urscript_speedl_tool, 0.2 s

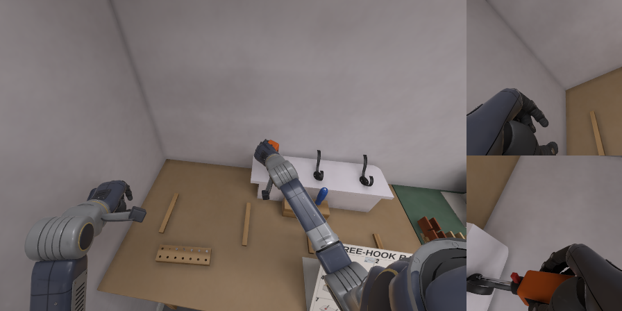R 152 566 561, 50 55 67, -79 -2 61, 36, tips 16 20 124, 22 70 125, 4 71 125, -13 69 122, -28 66 109. L -293 492 293, -5 97 25, 20 26 -95, 13, tips 15 -27 124, 15 -67 126, 6 -43 74, -10 -41 66, -22 -39 60. Base. Camera 1708, 0 71 70, 100 0 0

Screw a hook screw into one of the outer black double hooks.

speedl(in_tool([0.000, 0.000, 0.000, 0.00, 0.00, 0.00]), a=5) # right
rq_move(199) # right
set_thumb([0.000, 0.000, 0.000]) # right
set_index([0.000, 0.000, 0.000]) # right
set_middle([0.000, 0.000, 0.000]) # right
set_ring([0.000, 0.000, 0.000]) # right
set_little([0.000, 0.000, 0.000]) # right
speedl(in_tool([0.000, 0.000, 0.000, 0.00, 0.00, 0.00]), a=5) # left
rq_move(219) # left
set_thumb([0.000, 0.000, 0.000]) # left
set_index([0.000, 0.000, 0.000]) # left
set_middle([0.000, 0.000, 0.000]) # left
set_ring([0.000, 0.000, 0.000]) # left
set_little([0.000, 0.000, 0.000]) # left
set_base([0.000, 0.000, 0.00])
